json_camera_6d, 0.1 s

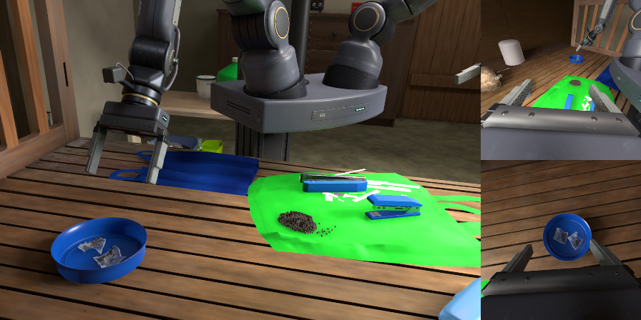R -209 21 665, -20 96 -20, -95 -14 26, 110. L 512 -163 783, -85 38 -36, -47 -28 83, 110. Camera 427, 3 -93 -38
{"right": {"position": [-0.209, 0.021, 0.665], "rotation": [-0.223, -0.246, -0.943, -0.955, -0.141, 0.262], "gripper": 0.110}, "left": {"position": [0.512, -0.163, 0.783], "rotation": [-0.217, -0.882, -0.418, -0.474, -0.279, 0.835], "gripper": 0.110}}

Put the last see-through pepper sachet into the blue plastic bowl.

{"done": true}
